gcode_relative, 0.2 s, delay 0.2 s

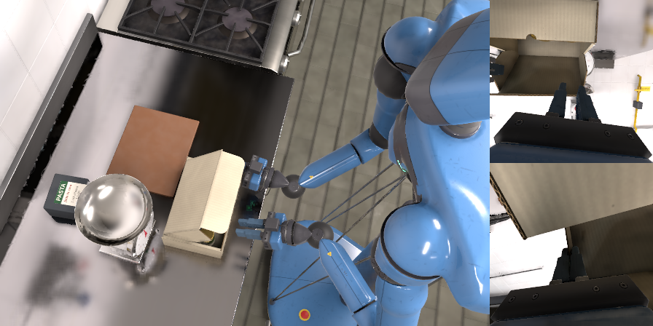R 470 -154 1029, 98 -21 3, 21 97 10, 6. L 394 61 1069, 95 -7 -31, 12 98 15, 22. Base. Camera 401 517 2469, 1 -43 -90, -99 -12 5

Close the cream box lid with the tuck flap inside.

T1 G91 G1 X0.0 Y0.0 Z0.0 A0.0 B0.0 C0.0 S0.0
T2 G91 G1 X-0.6 Y-17.4 Z12.9 A6.4 B6.7 C-7.3 S40.2
